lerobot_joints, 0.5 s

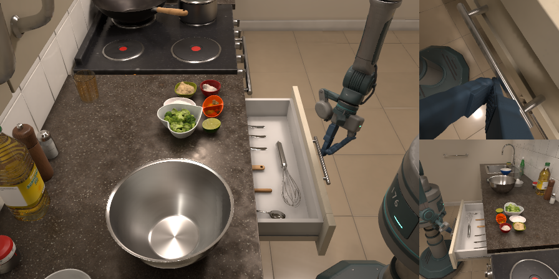R joints 65 54 126 65 28 5, 273 -270 28, 30 35 -89, 71 -70 -4, 0. Torso joints 259. Camera 633 585 892, 1 -73 -69, -100 -1 -1
{"j1.pos": 64.6, "j2.pos": 53.6, "j3.pos": 125.9, "j4.pos": 65.1, "j5.pos": 27.6, "j6.pos": 5.2, "grip.pos": 0, "t1.pos": 258.6}

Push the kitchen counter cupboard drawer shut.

{"j1.pos": 55.8, "j2.pos": 55.5, "j3.pos": 119.9, "j4.pos": 74.8, "j5.pos": 31.3, "j6.pos": 5.7, "grip.pos": 0, "t1.pos": 258.6}
